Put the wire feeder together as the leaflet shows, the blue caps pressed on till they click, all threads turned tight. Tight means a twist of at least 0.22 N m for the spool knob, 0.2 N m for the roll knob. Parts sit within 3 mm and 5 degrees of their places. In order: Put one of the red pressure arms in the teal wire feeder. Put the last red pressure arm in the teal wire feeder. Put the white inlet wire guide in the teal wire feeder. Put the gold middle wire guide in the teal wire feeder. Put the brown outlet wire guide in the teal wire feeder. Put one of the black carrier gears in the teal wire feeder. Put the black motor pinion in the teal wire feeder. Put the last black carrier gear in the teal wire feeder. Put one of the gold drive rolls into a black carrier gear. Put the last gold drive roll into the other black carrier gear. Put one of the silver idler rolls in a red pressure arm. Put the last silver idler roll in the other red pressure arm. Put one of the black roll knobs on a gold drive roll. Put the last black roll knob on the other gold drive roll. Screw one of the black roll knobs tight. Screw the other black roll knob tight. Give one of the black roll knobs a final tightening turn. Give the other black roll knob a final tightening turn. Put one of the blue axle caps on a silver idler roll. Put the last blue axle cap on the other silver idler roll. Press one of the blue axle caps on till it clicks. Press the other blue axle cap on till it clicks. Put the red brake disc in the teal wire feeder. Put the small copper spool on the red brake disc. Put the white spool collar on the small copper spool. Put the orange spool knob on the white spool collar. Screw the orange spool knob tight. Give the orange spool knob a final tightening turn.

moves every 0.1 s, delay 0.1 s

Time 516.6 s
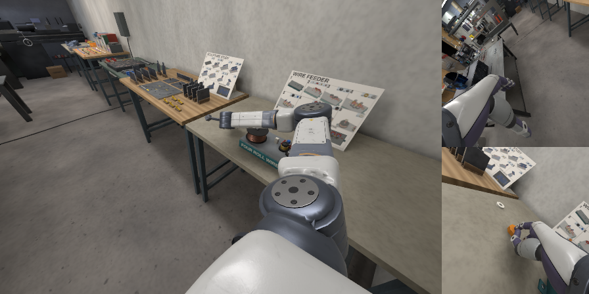C540 R513624439510595529532469589000t533578594i529607623m505540564r490537559l478538554e564562353 L347484224500600500581500441096t515512623i521394624m504394625r487393622l472396602e403495167 E445540

R499456510498494500500i500502499
R497456519498493501500i500503498
R495466531498491501500
R491487543497490501500
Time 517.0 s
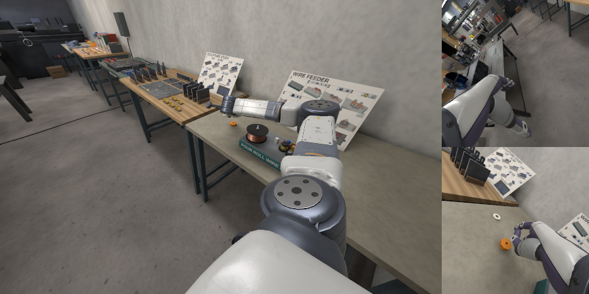C540 R512609446507596528524472593000t533578594i529609622m505540564r490537559l478538554e564560354 L347484224500600500581500441096t515512623i521394624m504394625r487393622l472396602e402495168 E445540

R490508553497489500500
R489523553498489500500
R491529545499491500500
R494528532499494501500
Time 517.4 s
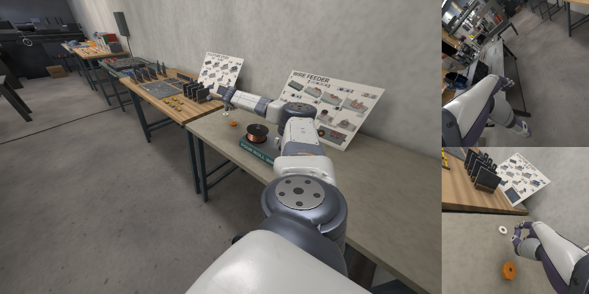C540 R508615464503597524511476596000t533578594i529610621m505540564r490537559l478538554e549566359 L347484224500600500581500441096t515512623i521394624m504394625r487393622l472396602e403495167 E445540

R497523520500497500500
R498517511
R499512505501499500500
R500507502
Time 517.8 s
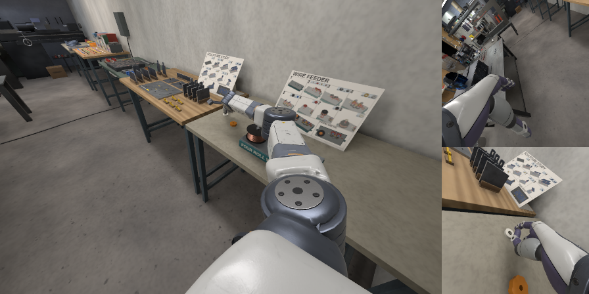C540 R507621470502597524508476597000t533578594i529610621m505540564r490537559l478538554e542569361 L347484224500600500581500441096t515512623i521394624m504394625r487393622l472396602e403495167 E445540

R500503501
hold
hold
hold
hold
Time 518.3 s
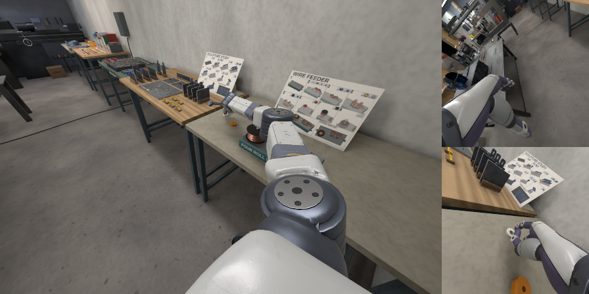C540 R507623471502597524508476597000t533578594i529610621m505540564r490537559l478538554e541570361 L347484224500600500581500441096t515512623i521394624m504394625r487393622l472396602e403495167 E445540

R500508501
R500516501
R499518501
R499513500
R499506500
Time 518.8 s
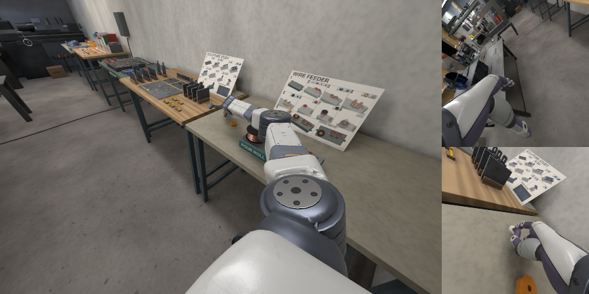C540 R507628471502597524508476597000t533578594i529610621m505540564r490537559l478538554e538572361 L347484224500600500581500441096t515512623i521394624m504394625r487393622l472396602e403495167 E445540

hold
hold
hold
hold
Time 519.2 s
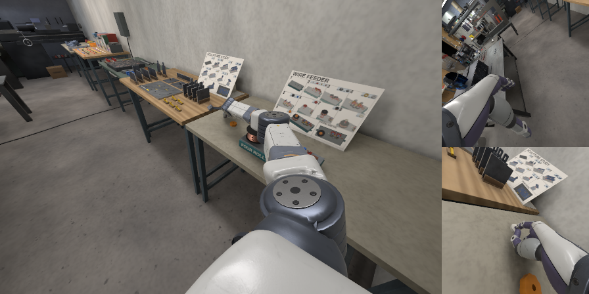C540 R507629471502597524508476597000t533578594i529610621m505540564r490537559l478538554e538572361 L347484224500600500581500441096t515512623i521394624m504394625r487393622l472396602e402495167 E445540

R499499494e507494501
R497499487
R495500479
R493500474
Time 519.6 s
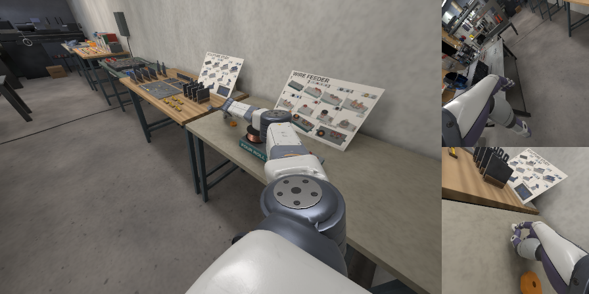C540 R506629468502597524508476597000t533578594i529610621m505540564r490537559l478538554e543570360 L347484224500600500581500441096t515512623i521394624m504394625r487393622l472396602e403495167 E446540

R493500471
R493500471
R493500471
R492500470
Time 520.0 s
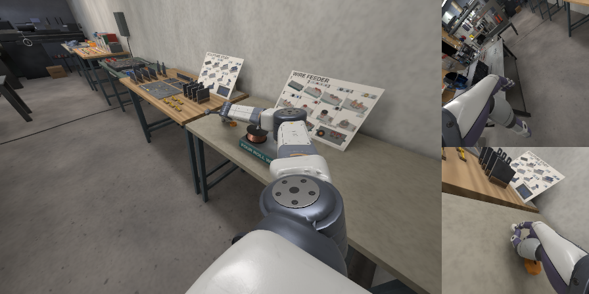C540 R503629457502597525508475597000t533578594i529610621m505540564r490537559l478538554e553568358 L347484224500600500581500441096t515512623i521394624m504394625r487393622l472396602e402495167 E445540

R492500470
R492500471
R493501472
R494501474
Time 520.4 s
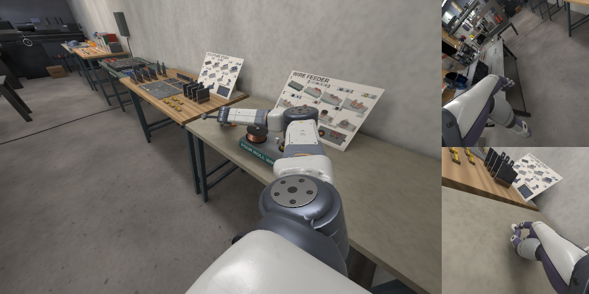C540 R500629445502597525508475597000t533578594i529610621m505540564r490537559l478538554e558566356 L347484224500600500581500441096t515512623i521394624m504394625r487393622l472396602e402495167 E445540

R495500480
R496500486
R497500491
R499500494
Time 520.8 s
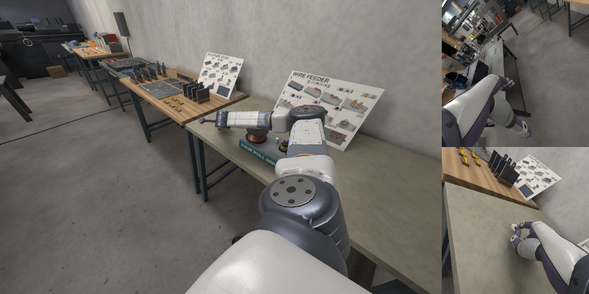C540 R498629438502597524508475597000t533578594i529610621m505540564r490537559l478538554e561564355 L347484224500600500581500441096t515512623i521394624m504394625r487393622l472396602e402495167 E445540

hold
hold
hold
R500488501499500500500
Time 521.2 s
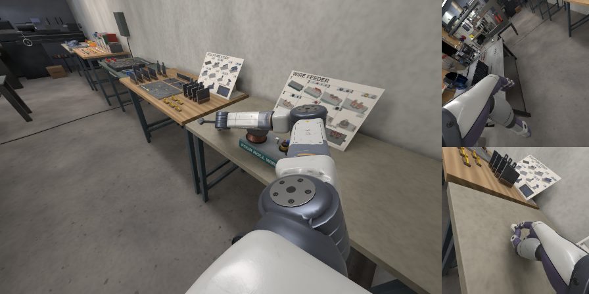C540 R498629437502597524508476597000t533578594i529610621m505540564r490537559l478538554e561564355 L347484224500600500581500441096t515512623i521394624m504394625r487393622l472396602e402495167 E445540

R499476504497501500500
R498468519491503500500
R496471533484503501500
R495481539483503502500
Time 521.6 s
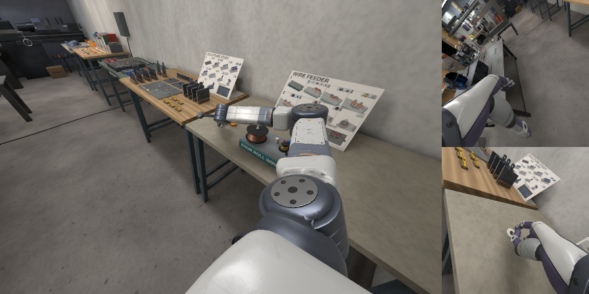C540 R498620441502599517510483598000t533578594i529610621m505540564r490537559l478538554e556564357 L347484224500600500581500441096t515512623i521394624m504394625r487393622l472396602e402495167 E445540

R495492535486502502500
R497502524492501501500
R499505514
R500505507
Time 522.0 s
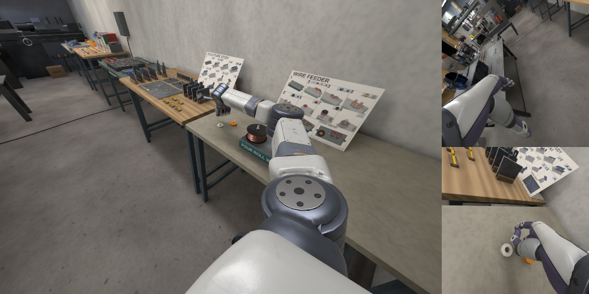C540 R496617452500600499513501599000t533578594i529610621m505540564r490537559l478538554e543567361 L347484224500600500581500441096t515512623i521394624m504394625r487393622l472396602e403495167 E446540

R500504503
hold
R500502500
hold
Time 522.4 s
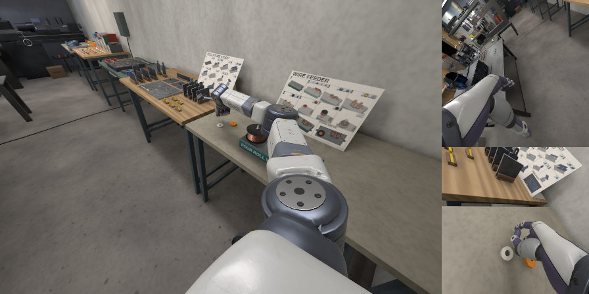C540 R496619453500600500513500599000t533578594i529610621m505540564r490537559l478538554e542567361 L347484224500600500581500441096t515512623i521394624m504394625r487393622l472396602e402495167 E445540

hold
hold
Rt499498503
Rt498485516i496499501m500501501
Rt493455531i491498502m501502505r500501501l501500501
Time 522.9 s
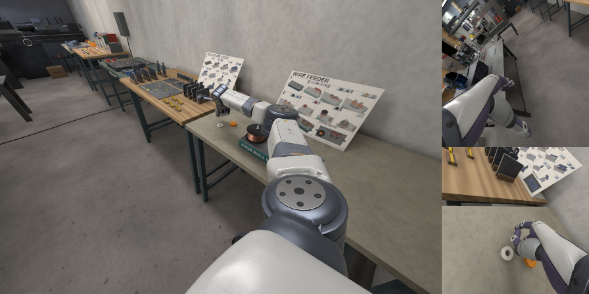C540 R496619453500600500513500599000t533578594i529610621m505540564r490537559l478538554e542567361 L347484224500600500581500441096t515512623i521394624m504394625r487393622l472396602e402495167 E445540

Rt488429527i489496502m501502507r500501503l501500502
Rt484427512i491496502m501501506r500502506l501501504
Rt488451499m500502505
Rm500502504
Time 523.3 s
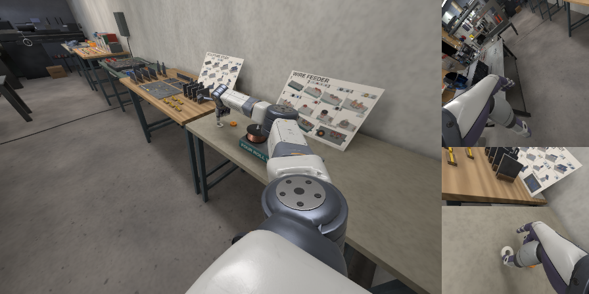C540 R496619453500600500513500599058t519501626i516606623m506542571r490539563l479538557e542567361 L347484224500600500581500441096t515512623i521394624m504394625r487393622l472396602e402495167 E445540

hold
Rr500501501l500501501
hold
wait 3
R500503500t500511501i500489501e500498500
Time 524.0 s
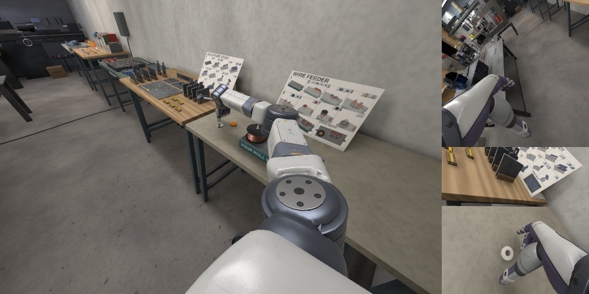C540 R496619453500600500513500599071t515488623i515605624m506544575r490540566l478539559e542567361 L347484224500600500581500441096t515512623i521394624m504394625r487393622l472396602e402495167 E445540

R500506499t500516501i500484500e500498501
R500508499t500514498i500485496
R500508499500501500500t500510493i500486485
R500507499t501511485i501488484
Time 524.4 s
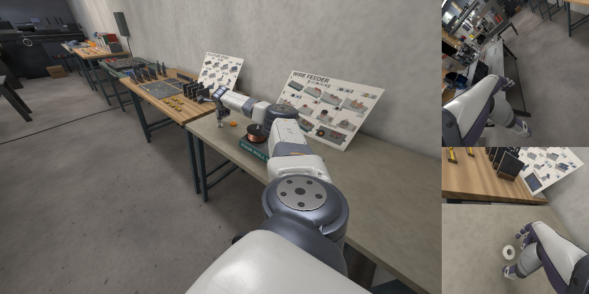C540 R496621453500600500513500599043t515506622i515584619m506544575r490540566l478539559e542567361 L347484224500600500581500441096t515512623i521394624m504394625r487393622l472396602e402495167 E445540

R500507499t501510485i500496492
R500507499t500505491i500498496
R500508499t499503498i500498499m500500499
R500508499t500514498i502485494m500500497r500500498l501500498
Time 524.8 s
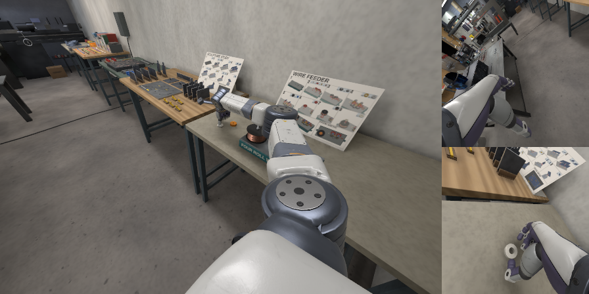C540 R496624453500600500514500599031t516515608i516578609m506544575r490540566l478539559e542568361 L347484224500600500581500441096t515512623i521394624m504394625r487393622l472396602e402495167 E445540

R500508500t500506499i501495499m500500499r500500499l501500500
R500507500t500498498i499504500m500500501r500500501
R500508500
R500507500r500500501
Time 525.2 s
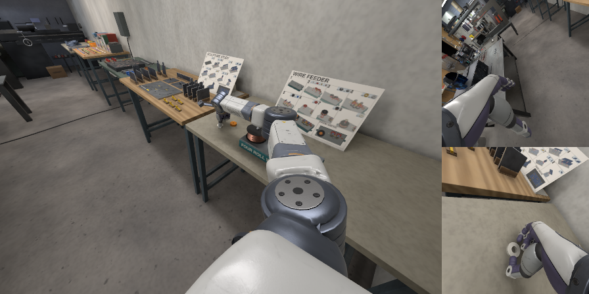C540 R496627453500600500514500599026t516518607i516576607m506544574r490540566l479539559e542569361 L347484224500600500581500441096t515512623i521394624m504394625r487393622l472396602e403495167 E445540

R500507500i500501500
hold
hold
hold
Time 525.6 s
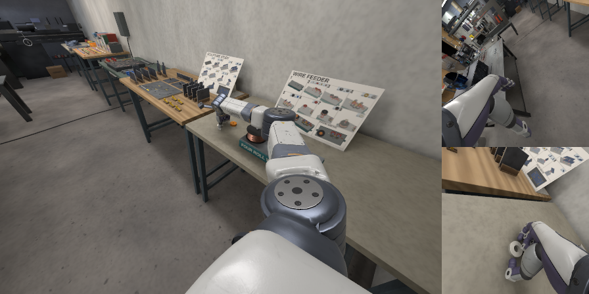C540 R496629453500600500513500599028t516517607i516577607m506544574r490540566l479539559e541569361 L347484224500600500581500441096t515512623i521394624m504394625r487393622l472396602e402495167 E445540

Rt501505500i501495500
hold
Ri501495500
Rt500502500i500495500
Rt500502500i500495500
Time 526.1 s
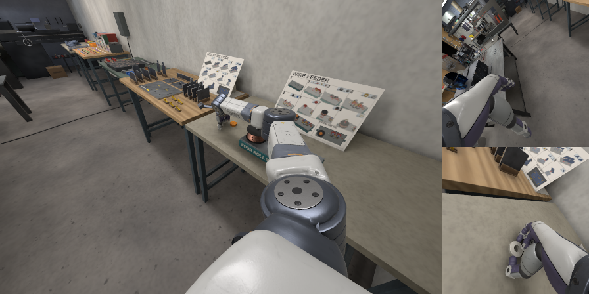C540 R496629453500600500514500599020t517522607i517571607m506544574r490540566l479539559e541569361 L347484224500600500581500441096t515512623i521394624m504394625r487393622l472396602e402495167 E445540

Rt500500499i500498500
Rm500500499r500500499
Rt500503499i501497498m500500497r500500497l500500498
Rt500505499i501494498
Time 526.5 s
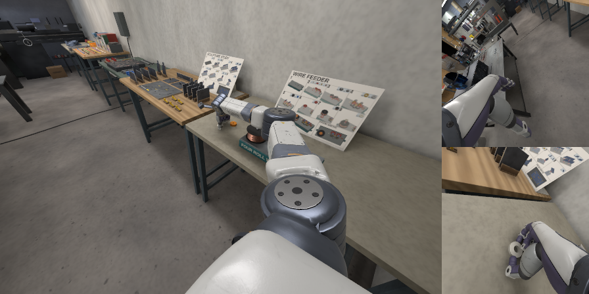C540 R496629453500600500514500599020t517522606i517569607m506544573r490540565l479539559e541569361 L347484224500600500581500441096t515512623i521394624m504394625r487393622l472396602e402495167 E445540

Rm500500497r500500497l501500497
R501493499t501506499i501492498m500500497r500500497
R502480498500501500500t500507499m500500497r500500497l501501498
R507464492500502500500t500507498m500500497r500500497l500500498
